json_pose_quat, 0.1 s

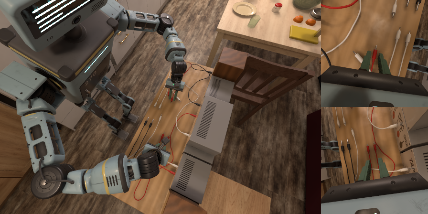R 571 -188 116, -1 50 -86, 100 1 -1, 22. L 493 145 16, 7 -50 -86, -99 -12 -1, 22. Base. Camera 641 -306 844, -21 39 -90, 90 43 -2
{"right": {"position": [0.571, -0.188, 0.116], "rotation": [0.187, -0.681, -0.684, -0.182], "gripper": 0.022}, "left": {"position": [0.493, 0.145, 0.016], "rotation": [0.172, 0.722, -0.641, 0.199], "gripper": 0.022}, "base": [0.000, 0.000, 0.000]}

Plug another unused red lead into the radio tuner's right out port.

{"left": {"position": [0.493, 0.145, 0.013], "rotation": [0.168, 0.722, -0.642, 0.196], "gripper": 0.000}}
